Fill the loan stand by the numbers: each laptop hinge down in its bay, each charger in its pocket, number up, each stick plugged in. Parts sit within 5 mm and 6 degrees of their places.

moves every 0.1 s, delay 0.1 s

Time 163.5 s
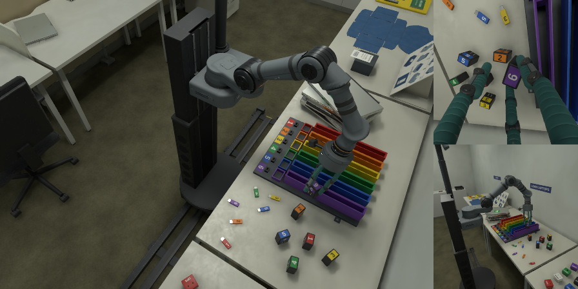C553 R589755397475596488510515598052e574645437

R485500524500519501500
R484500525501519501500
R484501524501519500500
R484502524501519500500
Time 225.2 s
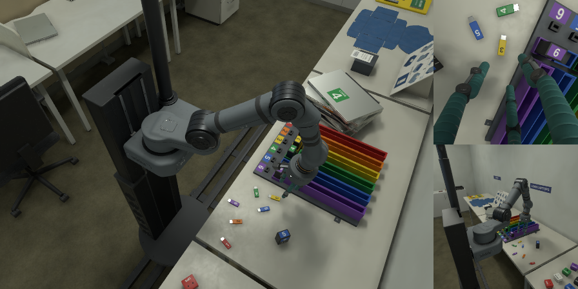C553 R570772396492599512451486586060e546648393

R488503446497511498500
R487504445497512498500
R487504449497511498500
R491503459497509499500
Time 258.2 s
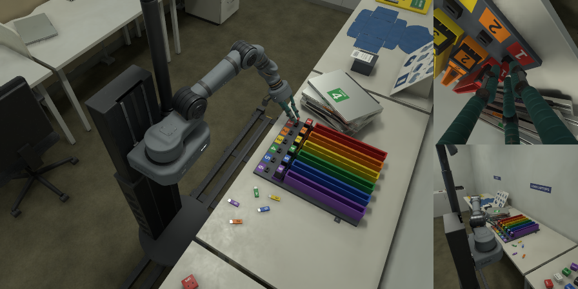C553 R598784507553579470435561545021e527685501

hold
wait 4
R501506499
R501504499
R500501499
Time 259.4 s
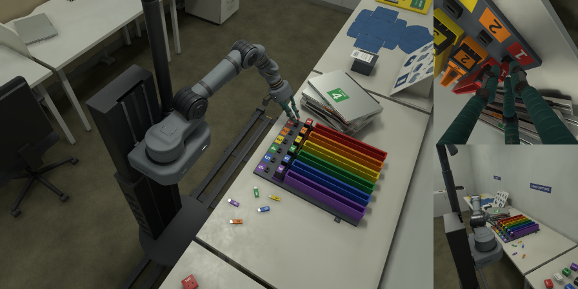C553 R598784507552580470434560545021e527684500

R499499500
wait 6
R499499500500501500513
hold
hold
hold
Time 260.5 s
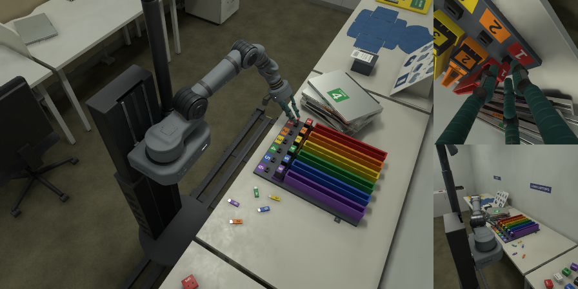C553 R597784507552580470434560546034e527684500

R501500500
hold
hold
hold
R497488500
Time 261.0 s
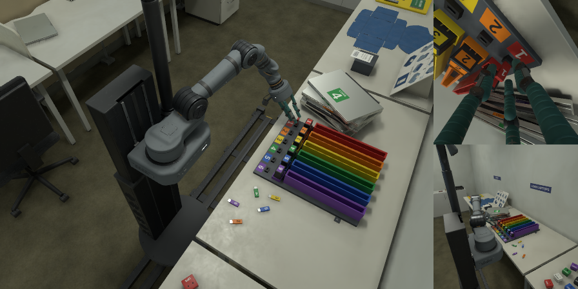C553 R597784507552580470434560546034e527684500

R494476499500499501500
R488473490501498504500
R483477477502498508500
R480483463503497512500
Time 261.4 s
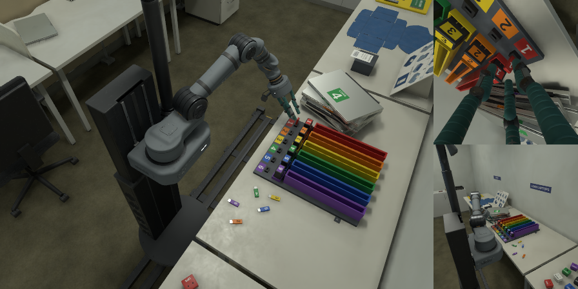C553 R592772501547585474428553545034e524671495

R477489454504496515500
R475493451504496516500
R475495451504496517500
R475496451504496517500
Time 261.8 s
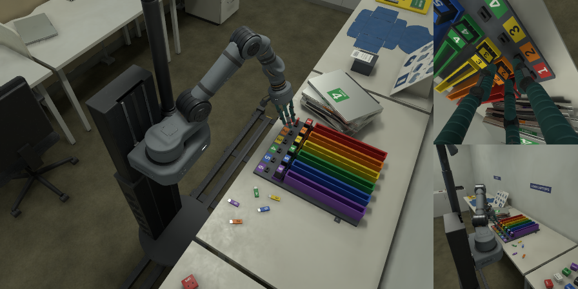C553 R581769480528594482416533542034e526656477

R475497451504496516500
R474498451505496516500e508486457
R474499451505496517500e509490457
R474500450504495517500
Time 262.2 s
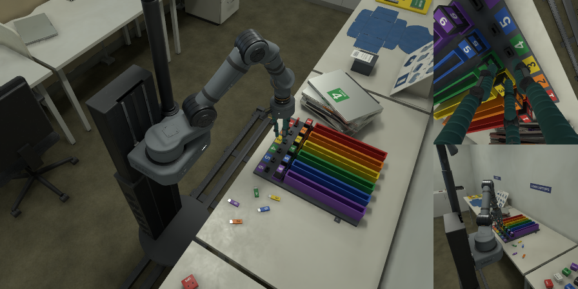C553 R571768462509599489409513539034e529649458

R474501450504495517500
R474501450505496517500
R474501451505496517500
R474500451504495517500
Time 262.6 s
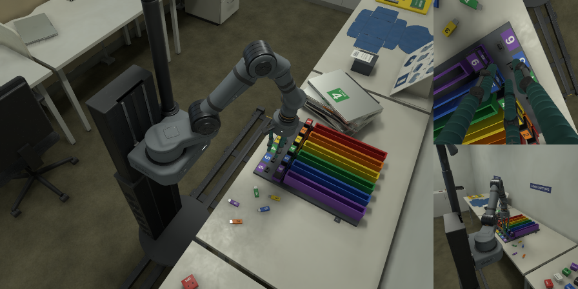C553 R560768440486599496406488532034e535648439

R475500451504495516500
R475501451504496516500
R475502451504496516500
R475506451504495516500
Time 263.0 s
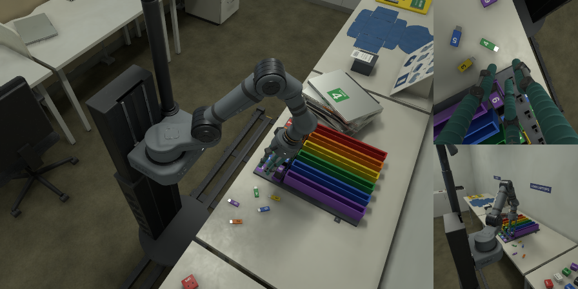C553 R549768419463593501410464524034e541652422

R476509452504495516500
R476513453504495516500
R477517454504495516500
R478521456504495515500
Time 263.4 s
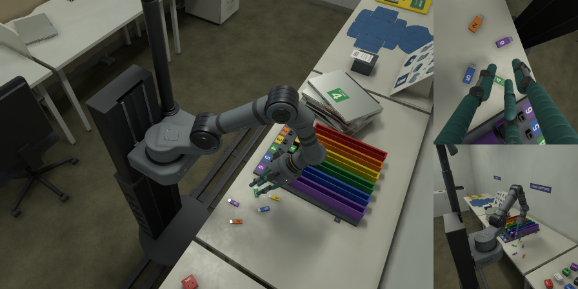C553 R538774398441581504420442515034e550665404

R478523457503495515500
R478523459503495515500
R480522461503495513500
R485517469503496510500
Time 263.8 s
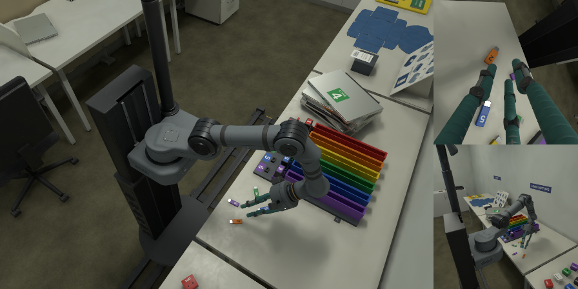C553 R529783380425566504435424505034e556684389

R490511480502497507500
R496506491
R499502498
R500500500
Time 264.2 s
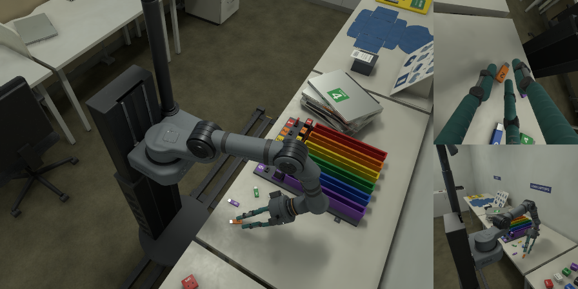C553 R526787375420560503440420502034e557692384

hold
R500501500
R497505504500498500500
R493509508499496500500
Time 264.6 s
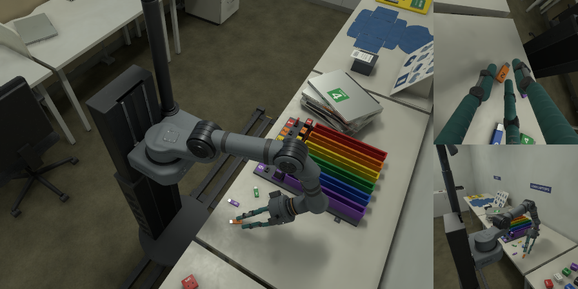C553 R526787375421561502439420501034e557692385

R493513508499496500500
R495515505500497500500
R498510502
hold
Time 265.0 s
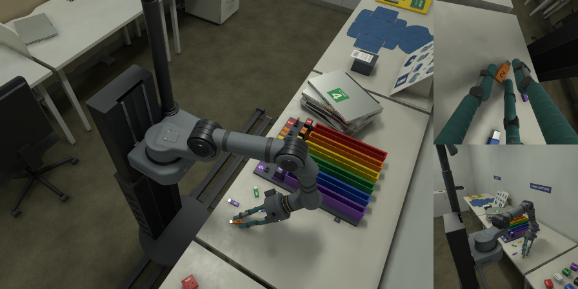C553 R523792378420560498440420499034e559695388

hold
R500502500500500500466
hold
hold
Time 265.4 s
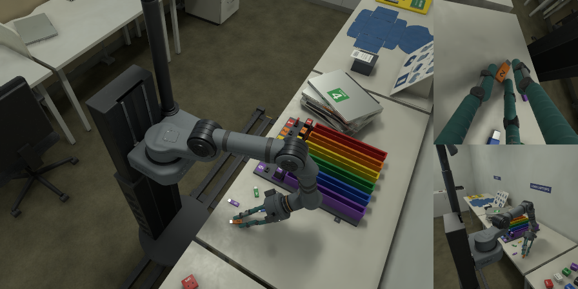C553 R524793378420560498440420499023e559695388

hold
hold
hold
hold
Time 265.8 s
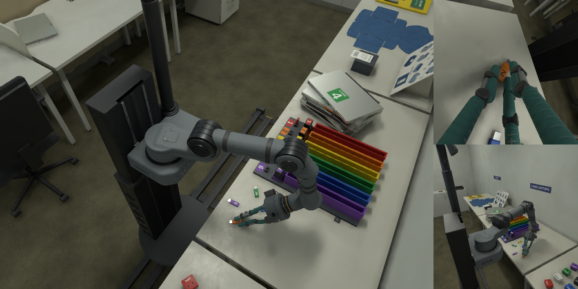C553 R523793378420560498440420499021e559695388

hold
hold
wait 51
R501490501500500499500
R503480505499500498500
